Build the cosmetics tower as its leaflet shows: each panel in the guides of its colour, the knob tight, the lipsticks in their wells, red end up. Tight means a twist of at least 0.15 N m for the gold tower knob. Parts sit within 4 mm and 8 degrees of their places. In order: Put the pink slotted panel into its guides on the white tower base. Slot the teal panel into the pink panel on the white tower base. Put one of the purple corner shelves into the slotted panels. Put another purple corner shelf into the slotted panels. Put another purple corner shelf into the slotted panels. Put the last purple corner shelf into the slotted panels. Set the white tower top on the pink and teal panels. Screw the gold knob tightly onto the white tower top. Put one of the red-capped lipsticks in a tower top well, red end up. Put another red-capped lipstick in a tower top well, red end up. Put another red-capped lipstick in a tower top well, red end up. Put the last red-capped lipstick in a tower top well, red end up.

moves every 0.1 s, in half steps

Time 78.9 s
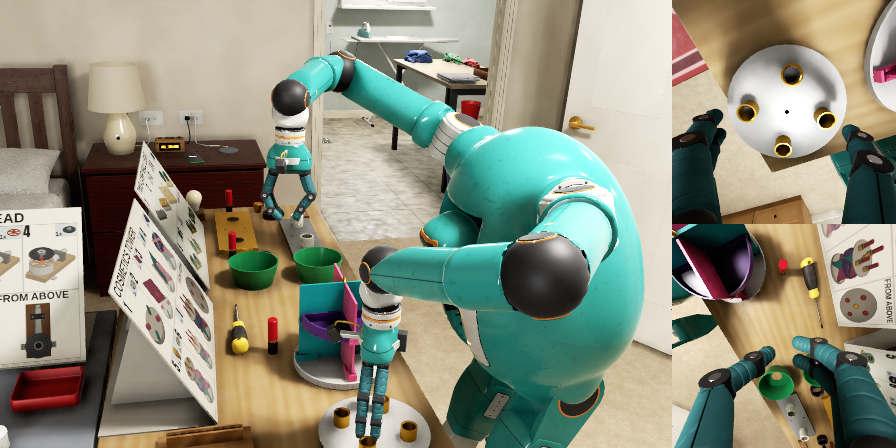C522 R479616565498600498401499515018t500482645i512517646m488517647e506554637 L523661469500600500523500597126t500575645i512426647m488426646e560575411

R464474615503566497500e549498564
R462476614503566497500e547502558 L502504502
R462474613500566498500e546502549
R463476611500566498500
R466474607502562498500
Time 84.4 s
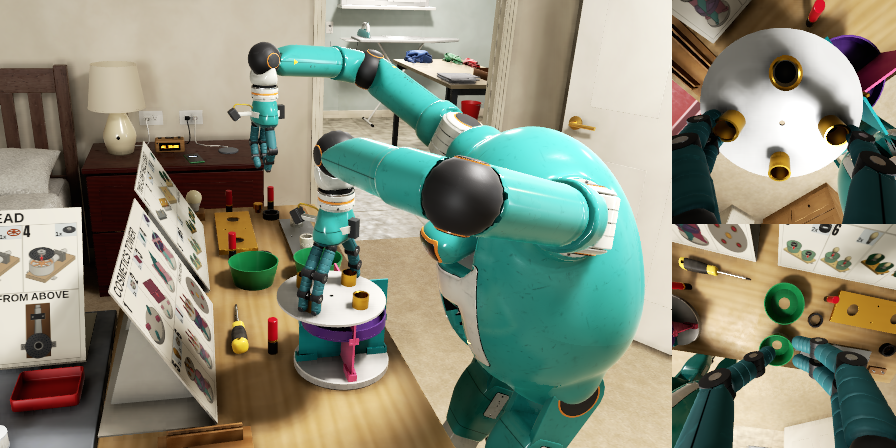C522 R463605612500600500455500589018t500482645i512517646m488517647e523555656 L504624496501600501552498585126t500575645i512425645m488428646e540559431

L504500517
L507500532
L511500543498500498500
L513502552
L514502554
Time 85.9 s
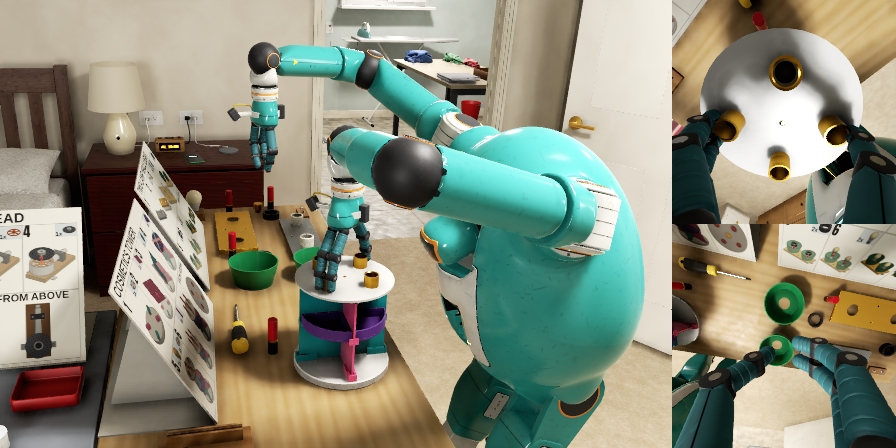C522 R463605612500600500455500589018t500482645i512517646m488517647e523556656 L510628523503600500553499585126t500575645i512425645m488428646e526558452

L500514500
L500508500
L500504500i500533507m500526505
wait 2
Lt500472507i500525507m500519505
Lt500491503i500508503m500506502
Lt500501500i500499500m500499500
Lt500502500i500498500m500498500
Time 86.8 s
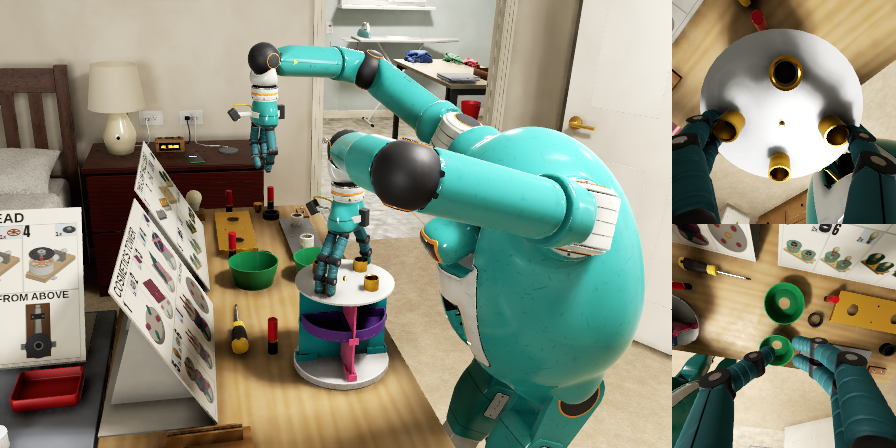C522 R463605612500600500455500589018t500482645i512517646m488517647e523556656 L510630523503600499553499585126t500577644i512423644m488426645e526559452

Lt500502500i500498500m500498501
Lt500503499i500497499m500497500
Lt500510494i500492495m500489494
Lt500511492i500492494m500489492
Lt500505496i500495496m500492495
Lt500500499i500499499m500498498
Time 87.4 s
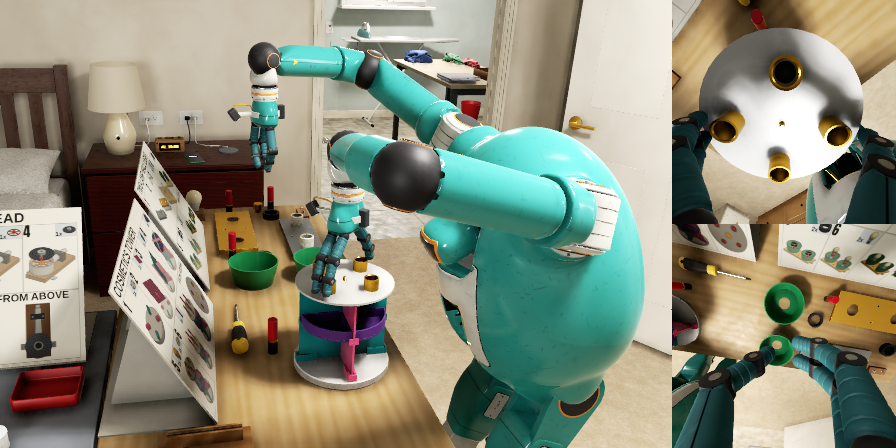C522 R463605612500600500455500589018t500482645i512517646m488517647e523556656 L510630523503600500553499585126t500587638i512414639m488414639e526559452

hold
Li500501501m500502501
L500498500
L500488500
L500476500
L500464500
L500458500
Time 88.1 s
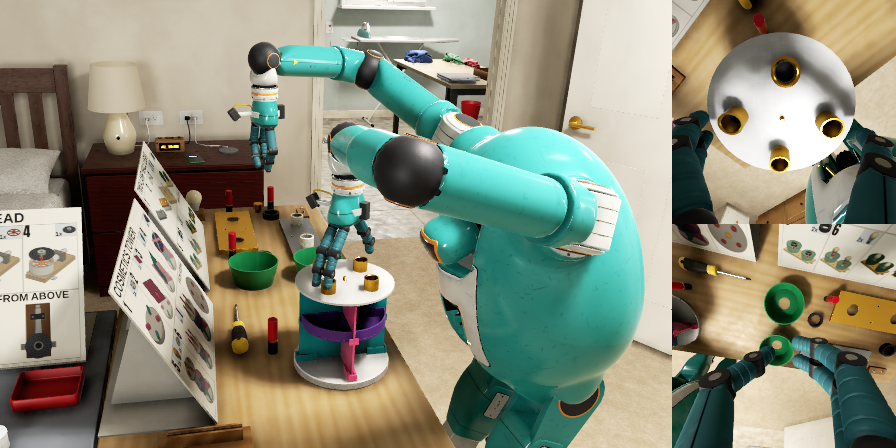C522 R463605612500600500455500589018t500482645i512517646m488517647e523556656 L510627523503600500553499585126t500586638i512415640m488415640e527557451

L500462500
L500472500
L500486500
hold
hold
hold
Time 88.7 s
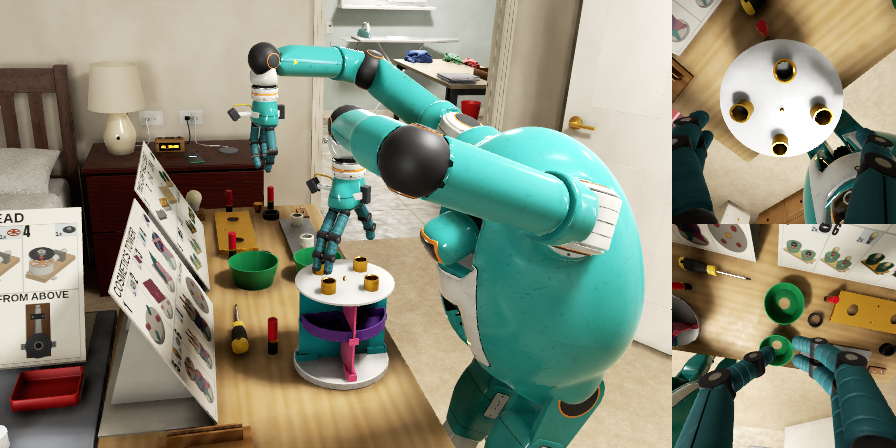C522 R463605612500600500455500589018t500482645i512517646m488517647e523556656 L510619523503600500553499585126t500586638i512415640m488415640e528554451

B500497500
B500491500
L500500502 B500485500
B500479500
B501474500
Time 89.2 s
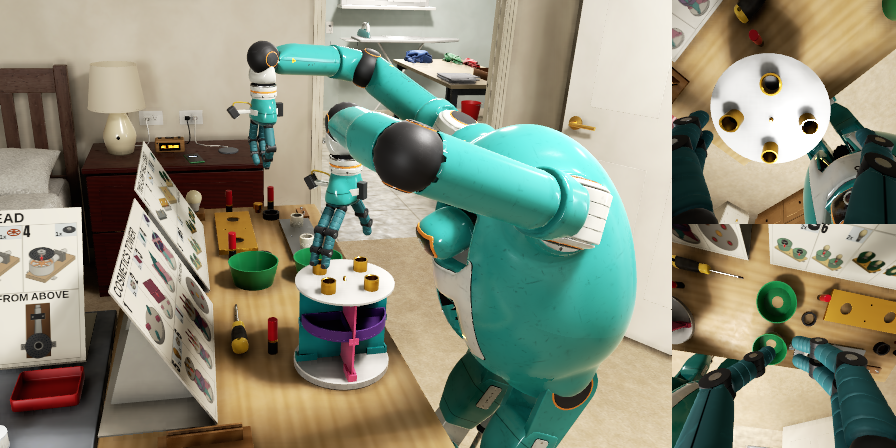C522 R461605619500600500455500589018t500482645i512517646m488517647e522556662 L508619530503600500553499585126t500586638i512415640m488415640e527554457

B501470500
B501467501
B500466501
B500466500
B501466500
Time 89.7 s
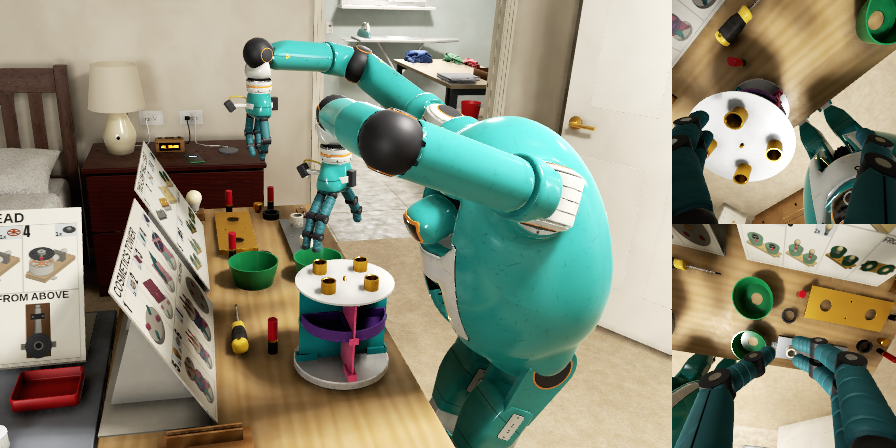C522 R457605637500600500455500589018t500482645i512517646m488517647e517556679 L504619548503600500553499585126t500586638i512415640m488415640e522554474

B501467500
B501470500
B500475500
B500479500
B500485500
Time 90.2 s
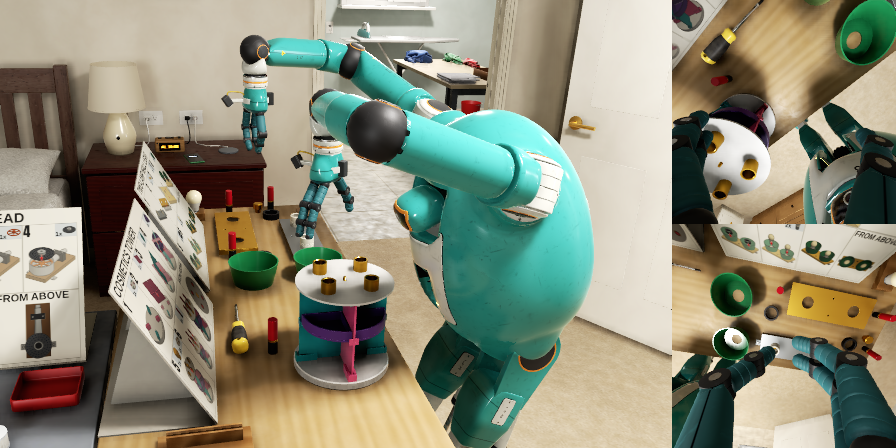C522 R453605651500600500455500589018t500482645i512517646m488517647e513556694 L500619562503600500553499585126t500586638i512415640m488415640e519554489

B500491500
hold
hold
R500500498t500499500i500501500m500501500 L501500494i500502501m500501501
R499508512500502500500t500491500i500509500m500509500 L500498484500498500500t500492505i500510506m500509506
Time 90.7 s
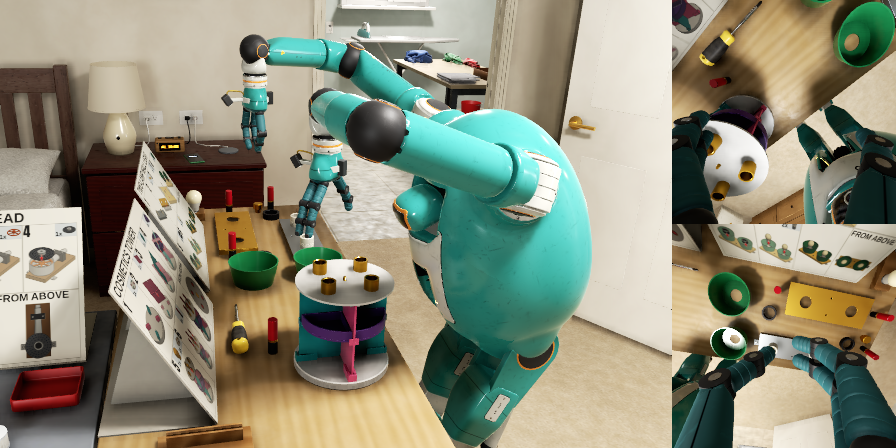C522 R453605652500600500455500589019t500481645i512517646m488517647e513556696 L500619562503600500552499585126t500586638i512415640m488415640e518554491

R497520530500504500500t500488500i500512500m500512500 L498494465500494500500t500489507i500513507m500512507
R496536552500508500500 L497490432500488500500t500489506i500512505m500513505
R494550570500512500500 L496486399500484502500t500491503i500511502m500514502
R493560585500516500500 L496484382500482502500t500492502i500511501m500511501
R492562590500516500500 L495482378500482500500i500513500m500512500e575496414
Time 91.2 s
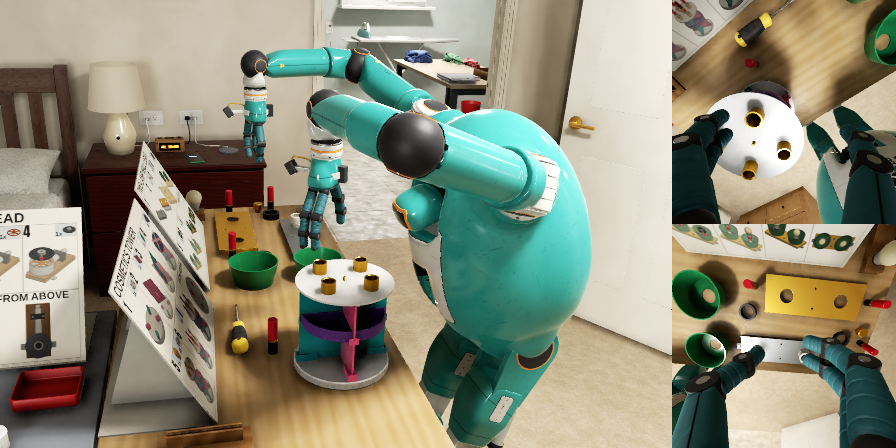C522 R451618670500600500464500593041t500470645i512529646m488529647e518559702 L499616539502600500541499591119t500571646i512434647m488435647e529555474

R491564594500516500500 L495482378498482500500t500496500i500512500m500512500
R491566594500516502500 L495480378498482502500t500492500i500512500m500512500
R491566594500516502500 L493480377500480502500t500490499i500512500m500512500
R491564592500516500500 L493482375500480500500t500490500i500512500m500512500
R491564592502516500500 L493484377498482500500t500491500i500512500m500512500e573504459
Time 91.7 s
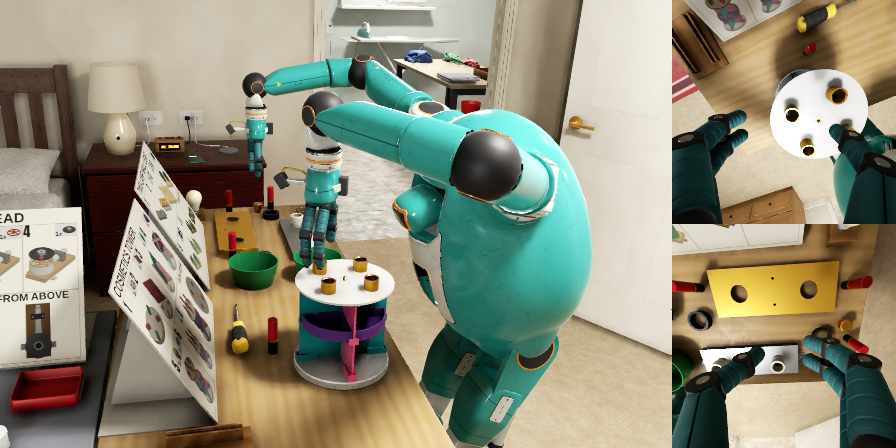C522 R448635696501600499479501598042t500470645i512529646m488529647e522564706 L498611505501600501523499597089t500559646i512453647m488453647e551556455

R491566594502516500500 L493482377498482502500t500491500i500512500m500512500e568498470
R491566594500516502500 L495482378498480502500t500491500i500512500m500512500
R491564592500516502500 L495484378500480500500t500490500i500512500m500512500
R492560588502516500500e470528489 L494482382500482500500t500490500i500512500m500512500
R492558580502514500500e465530484 L494484392498484502500t500489500i500512500m500512500
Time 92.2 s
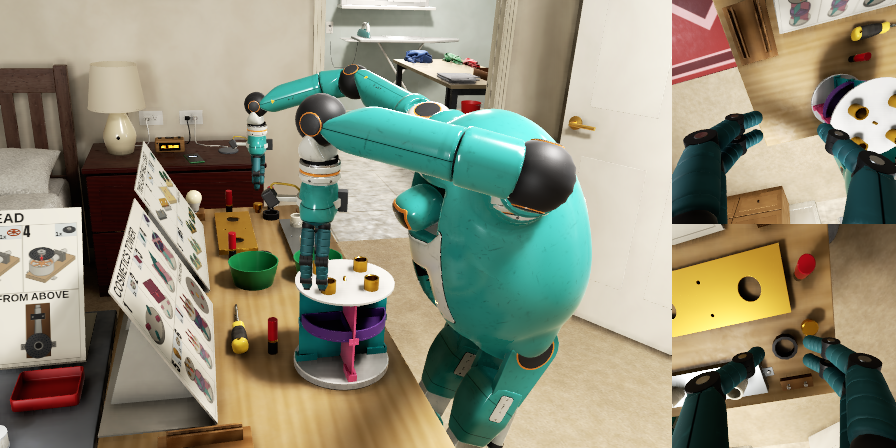C522 R446653721501600500494500600042t500470645i512529646m488529647e516571704 L497606472500600501506499600057t500545646i512470647m488471647e567557449

R492552562502510502500 L496488419498488502500t500490500i500505500m500505500
R497548540502506502500 L497494448498492500500t500489500i500505500m500505500
R498540520500504500500 L499496477t500488500
R499530506500502500500 L499498494500498500500t500488500m500502500
R498518500 L500500500t500496499i500504499m500504499
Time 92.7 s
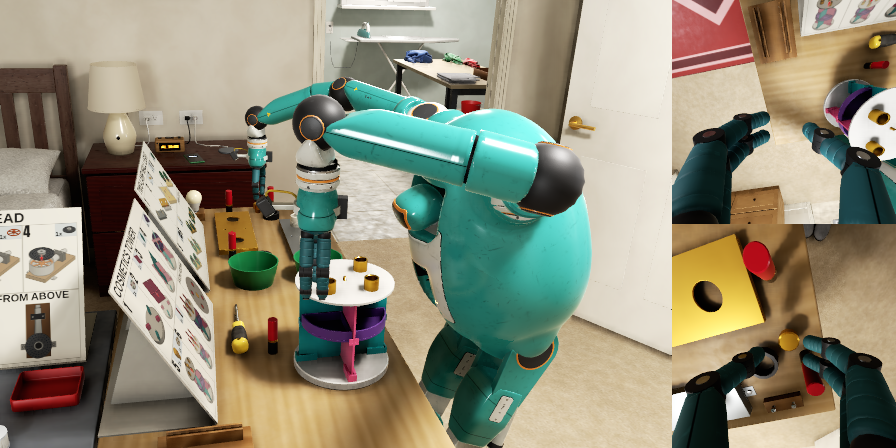C522 R445663728500600500498500600042t500470645i512529646m488529647e510579701 L497604462500600501501499600036t500529646i512476647m488477647e570558448

Lt500488496i500510497m500510497
Lt500496499i500502500m500502500
Lt500489498i500505499m500505499
Lt500502502i500495502m500494502
Lm500495501
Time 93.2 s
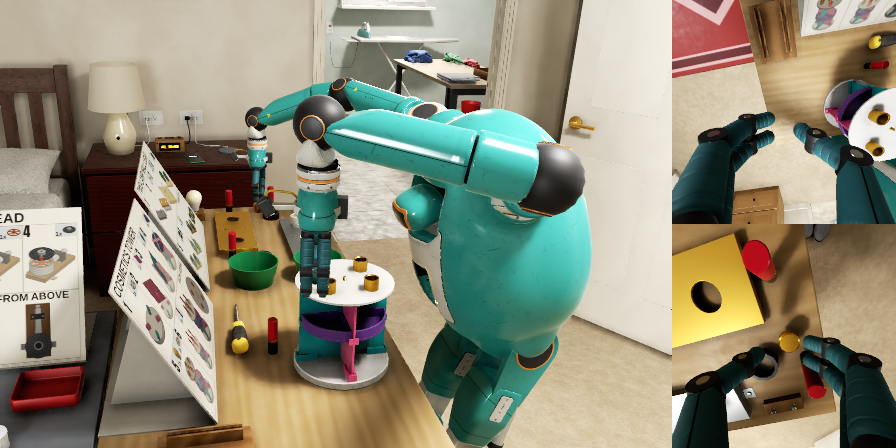C522 R445664728500600500498500600042t500470645i512529646m488529647e510579701 L497604462500600501500499600023t500520645i512481646m488481646e570558448

L500500502i500495501
hold
hold
hold
R500502500500504500500
R502506502502510500500
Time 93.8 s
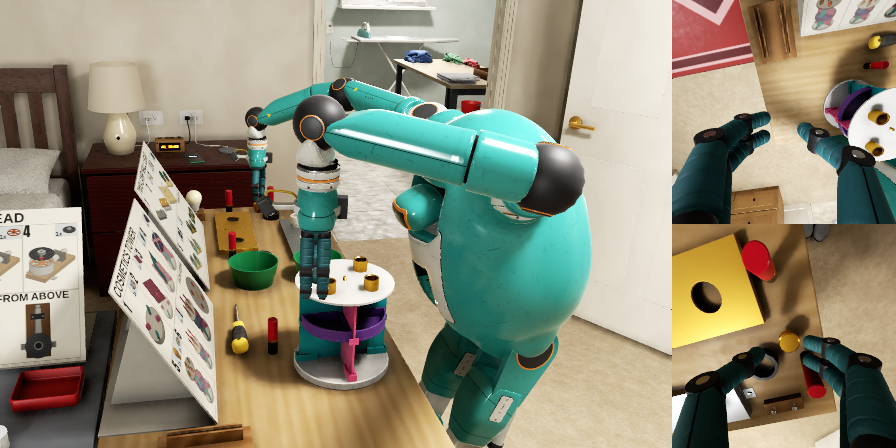C522 R445664728500600500499500600042t500470645i512529646m488529647e510579701 L497604462500600501501499600029t500524646i512477647m488477647e570558448

R501514504502514500500
R501518506502518498500
R499526504
R500534502500506500500
R500530502
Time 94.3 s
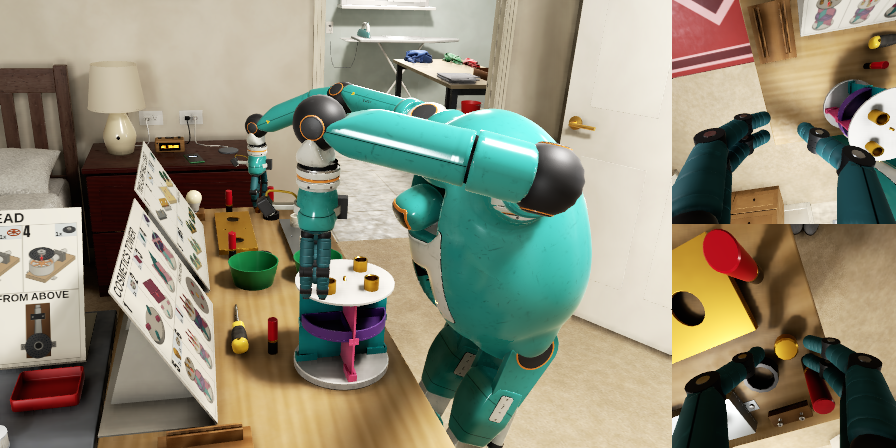C522 R445670729500600501511499599042t500470645i512529646m488529647e509583700 L497604462500600501501499600029t500524646i512477647m488477647e570558448

R500522500t500504500i500496500m500495500
Rt500512500i500489500m500487500
R500504500t500512500i500489500
Rt500511500i500489500m500493500
Rt500500499i500495500m500499499
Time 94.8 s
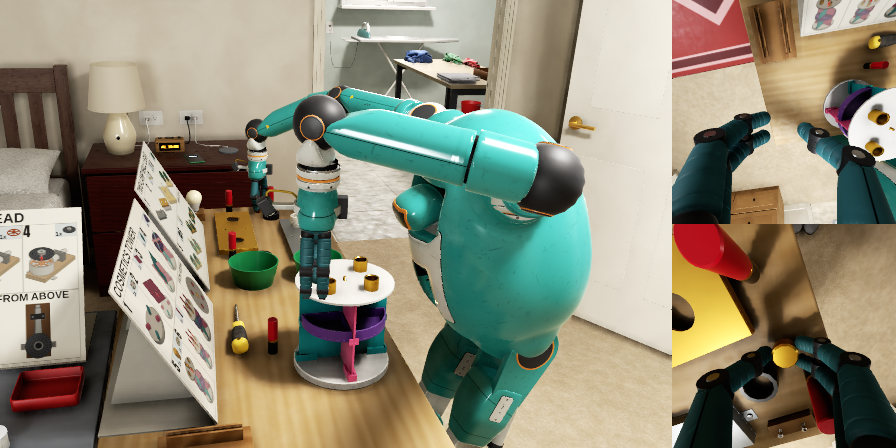C522 R445673729500600501511499599023t500479646i512520647m488520648e508585700 L497604462500600501500499600029t500524646i512477647m488477647e570558448

Rt500506498i500497499m500493498
Rt500518492i500488495m500484494
R500500500t500523490i500485494m500482493
R500496500
R500484500i500485494m500482493
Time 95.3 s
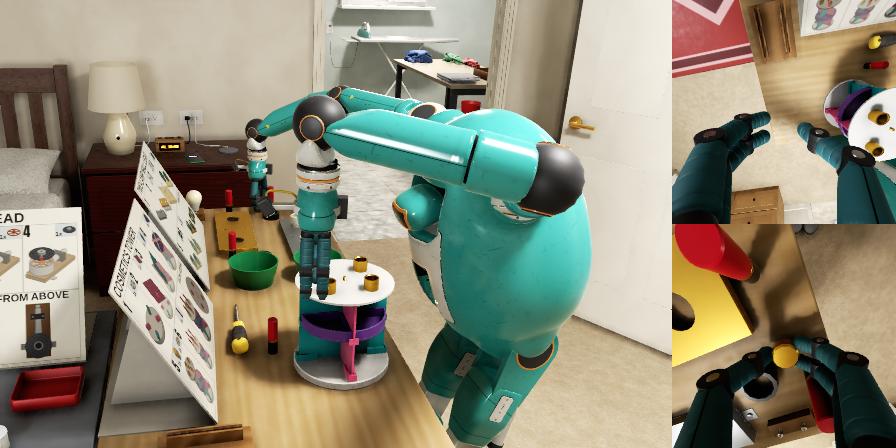C522 R445673729500600501511499599020t500481645i512518646m488518647e508585700 L497604462500600501500499600029t500524646i512477647m488477647e570558448

R500466500t500522491
R500442498t500522490i500484494m500481493
R504424493500496500500t500523490
R510428474500488500500i500483493m500480492 L500500500
R518446449500476500500t500524489
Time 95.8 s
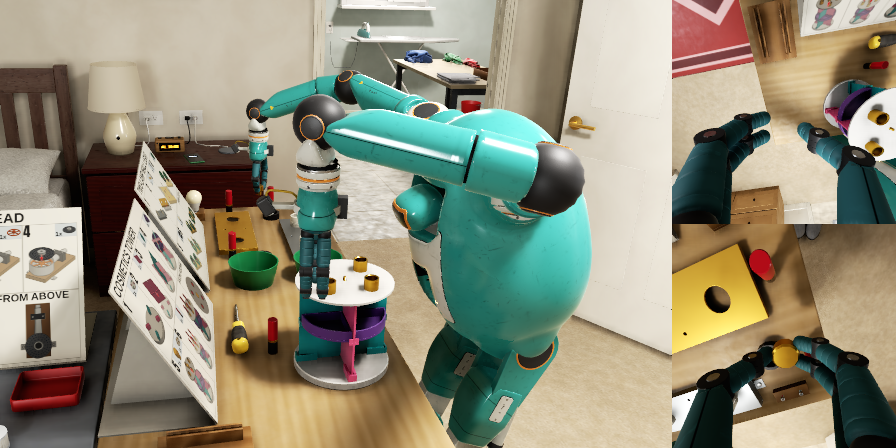C522 R447656725499600502505498600020t500481645i512518646m488518647e514575703 L497604462500600501501499600029t500524646i512477647m488477647e570558448

R525464417500464498500
R532474394500454498500
R534478385498448500500t500525488i500481492m500479491
R535478383498448500500t500528486i500479491m500476490
R535478383498448498500
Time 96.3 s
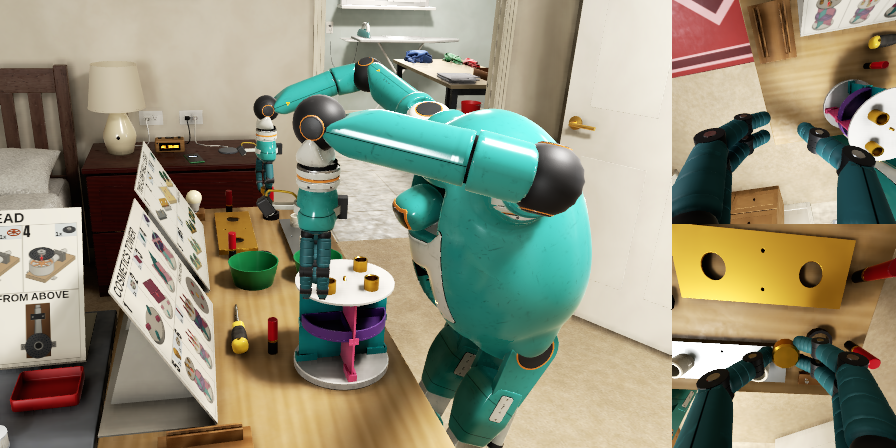C522 R456649696499600501460498592019t500481645i512518646m488518647e526566708 L497604462500600501500499600029t500524646i512477647m488477647e570558448

R537480383498448498500
R537480381498448498500
R535478383498448500500
R535478383498448500500e483486486
R535480383498448500500e473488484
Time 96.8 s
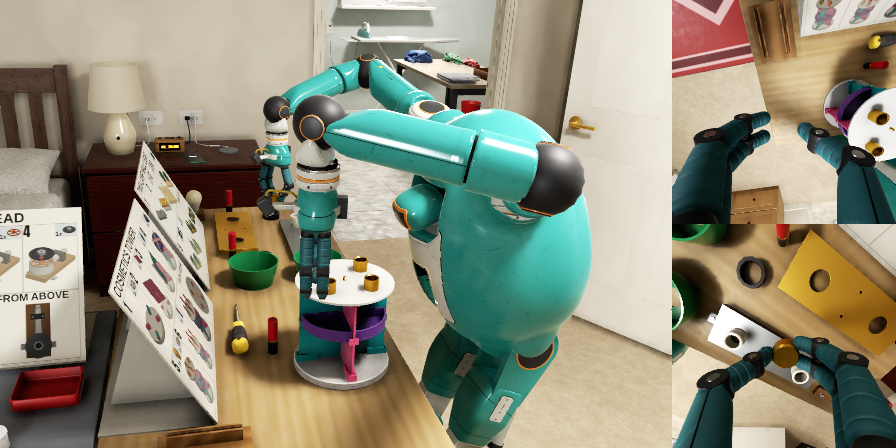C522 R466643664499600500421499562019t500481645i512518646m488518647e525564707 L497604462500600500500500600029t500524646i512477647m488477647e570558448

R533478380498448500500
R536480385498448498500
R534478385498448500500
R535480383498448500500
R535478383500448500500e435484444
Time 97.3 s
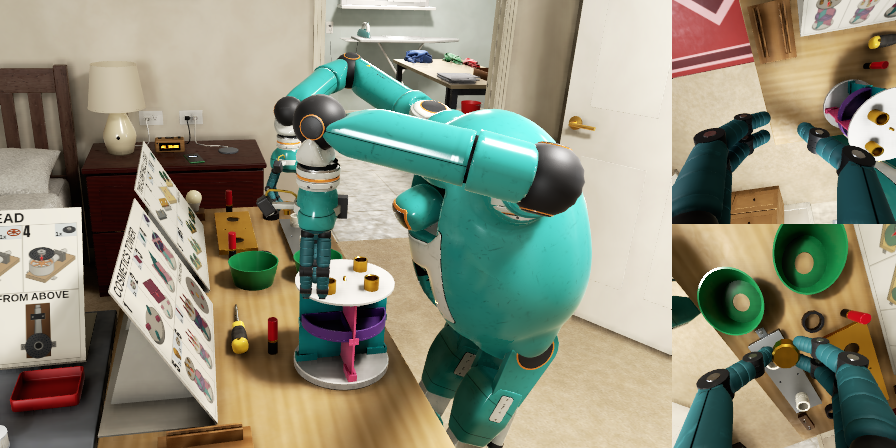C522 R476637632499600499401500516019t500481645i512518646m488518647e512562699 L497604462500600500501500600029t500524646i512477647m488477647e570558448

R535478383500448500500
R535478383498448500500
R535480383498448500500
R535478383498448500500e439486408
R535478383498448500500e445482399
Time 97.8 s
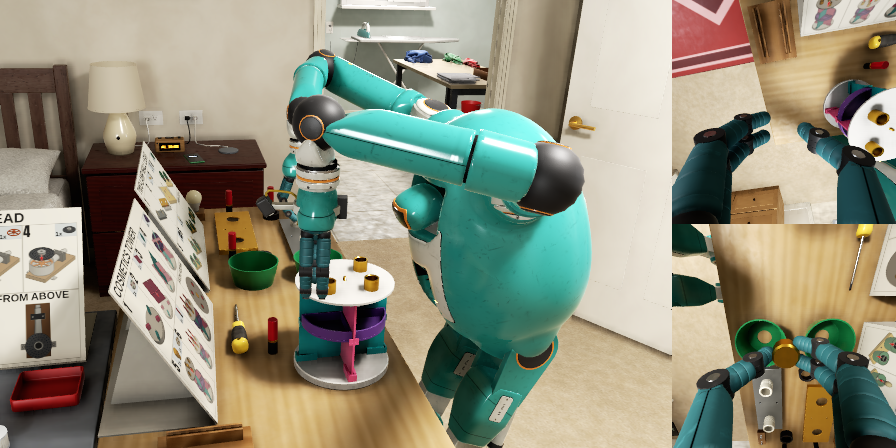C522 R486631599500600498406499467019t500481645i512518646m488518647e494559677 L497604462500600500501500600029t500524646i512477647m488477647e570558448

R533478382498448502500e452486393
R535478383498448502500e460492388 L500500500
R535474383498448502500e471490385
R535480383500450502500e477494382
R535478383498450502500e488496382
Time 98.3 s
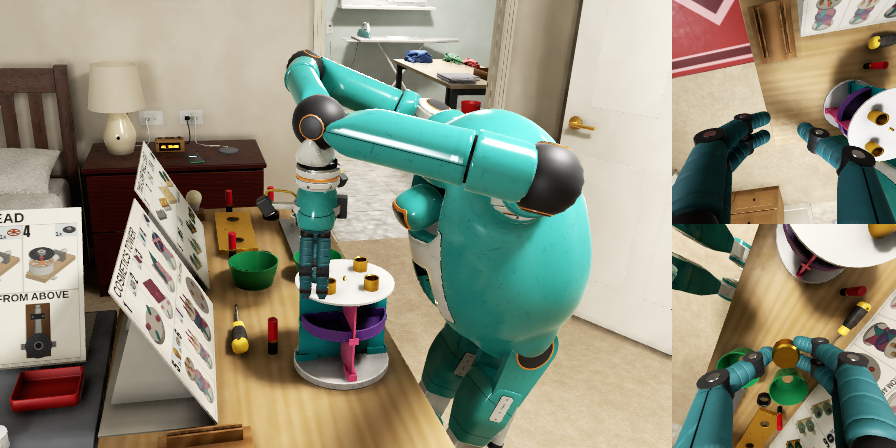C522 R496626567499600498432498426019t500481645i512518646m488518647e485555645 L497605462500600500500500600029t500524646i512477647m488477647e569558448

R535478383498448502500e497498385
R535476383498448502500e508498385
R535478383498448502500e516502385
R534480385498448502500e523506388
R533480391498450502500e532506394
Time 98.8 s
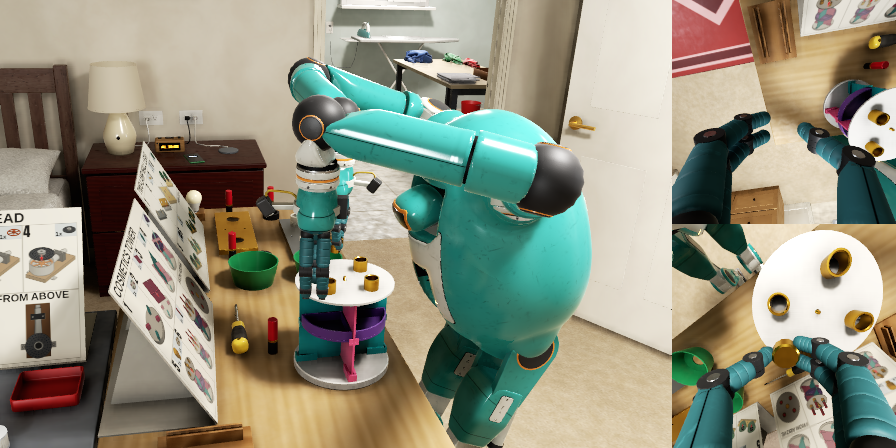C522 R506620535500600497476497403019t500481645i512518646m488518647e488556613 L497604462500600500500500600029t500524646i512477647m488477647e569558448

R526488412500462502500
R518498436498472502500
R509516469498484502500
R502524490
R500516500
